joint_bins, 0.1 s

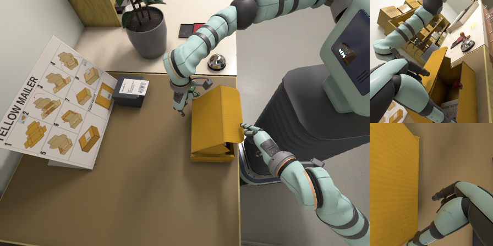R joints 84 17 -59 51 109 -109 45, 549 -22 126, -43 -31 -85, 68 51 -53, 55, tips 12 -7 104, 13 85 105, 6 37 63. L joints 17 47 -6 127 106 -76 -3, 389 150 162, 17 -40 -90, -35 83 -44, 61, tips 13 11 103, 13 -89 104, 5 -37 62. Torso joints 317. Base. Camera 568 319 680, 1 -44 -90, -99 12 -7

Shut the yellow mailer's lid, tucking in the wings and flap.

135 114 128 101 127 129 119 176 128 128 128 128 128 128 128 128 128 132 127 124 131 120 128 138 193 128 128 128 128 128 128 128 128 128 128 128 128 128
